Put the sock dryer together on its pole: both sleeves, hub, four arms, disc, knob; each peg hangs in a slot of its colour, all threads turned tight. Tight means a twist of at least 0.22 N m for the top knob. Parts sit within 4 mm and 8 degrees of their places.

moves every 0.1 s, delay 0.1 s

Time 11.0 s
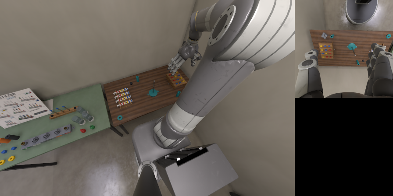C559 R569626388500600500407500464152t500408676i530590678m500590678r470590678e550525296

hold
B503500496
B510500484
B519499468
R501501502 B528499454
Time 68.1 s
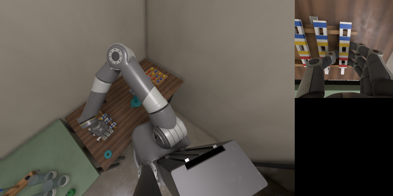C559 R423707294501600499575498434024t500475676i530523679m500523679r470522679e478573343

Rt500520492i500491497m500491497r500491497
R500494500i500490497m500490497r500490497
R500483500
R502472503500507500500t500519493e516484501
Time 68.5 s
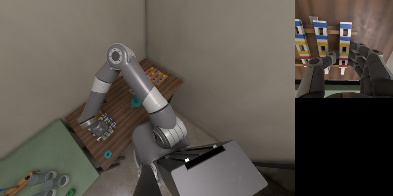C559 R423705294501600499575498434022t500477675i530523678m500522678r470522678e480571343

R506466508500519500500e524479502
R510466514500528500500e530476502
R514470518500532500500
R515474520500534500500
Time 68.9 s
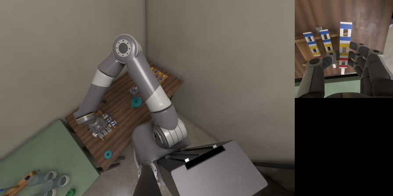C559 R426691298500600499551499414022t500477675i530523678m500522678r470522678e493561344

R515477520499535499500
R514479520499535499500
R514481520500535499500e528483496
R515482519500535500500
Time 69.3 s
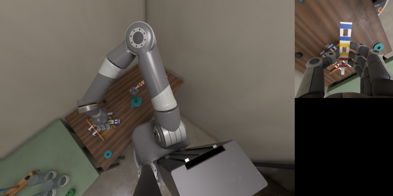C559 R433681307500600498499498400022t500477675i530523678m500522678r470522678e506552342

R514482519500535500500
R514482519500534499500
R514482518500534499500
R514483518500535500500
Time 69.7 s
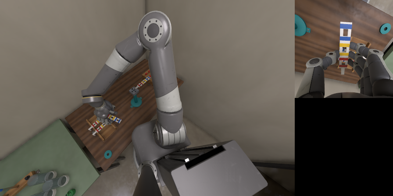C559 R439673315499600499448498415022t500477675i530523678m500522678r470522678e518543336

R513483518500535500500e522485485
R514482519499535500500
R514482519499534500500
R514483519500534499500
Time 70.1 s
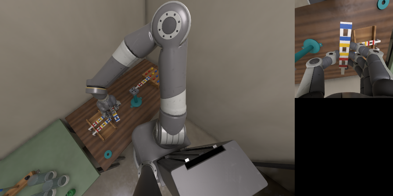C559 R445665324497600499411497454022t500477675i530523678m500522678r470522678e528536327

R514482519500535499500
R515482520500535499500
R516481521500534500500
R516481522500534500500e510488474
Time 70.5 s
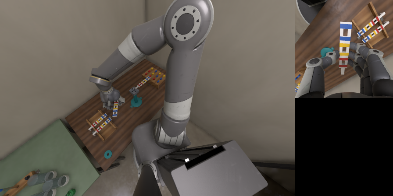C559 R452657332498600500400498507022t500477675i530523678m500522678r470522678e533529315

R517481524500535500500e507490474
R518486524500533499500
R517496522500529499500r500489496
R512506517500521500500
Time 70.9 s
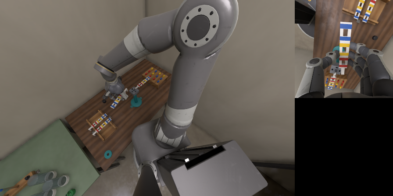C559 R459650343498600501417498555022t500477675i530523678m500522678r470522678e534526306

R506513509500509500500
R501512501
R499506499
hold
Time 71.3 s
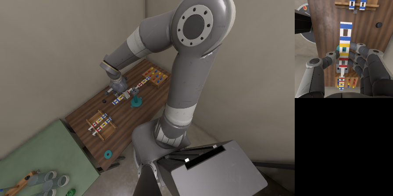C559 R462655346498600501425498566022t500477675i530523678m500522678r470522678e534527309

hold
hold
R501502500500500501500
R502504499500499502500
